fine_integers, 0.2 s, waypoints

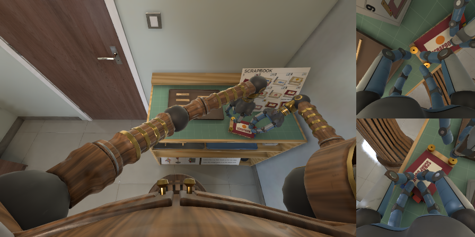R 473 -496 43, -26 72 -65, 82 -19 -54, 17, tips 0 -18 179, 18 -1 179, 0 18 179, -18 0 179. L 544 -382 88, -1 0 -100, -21 -98 0, 36, tips 0 28 179, 28 0 179, 0 -28 179, -28 0 179. Base. Camera 101 -6 848, 50 -1 -87, -3 -100 0
47329,-49641,4325,-19265,-12255,-2334,1709,0,-1825,17934,1790,-52,17870,25,1844,17879,-1818,-22,17893,54418,-38174,8801,-31205,3318,87,3641,0,2795,17865,2815,21,17919,15,-2806,17896,-2828,-30,17867,0,0,0

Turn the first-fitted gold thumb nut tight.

47264,-49531,3641,-19269,-12241,-2339,2732,0,-1827,17934,1828,-40,17889,-477,2854,18285,-3588,866,18527,54788,-38370,8084,-31373,-49,-17,3607,0,2787,17861,2831,-30,17941,-28,-2840,17916,-2826,-36,17872,3,-4,-5
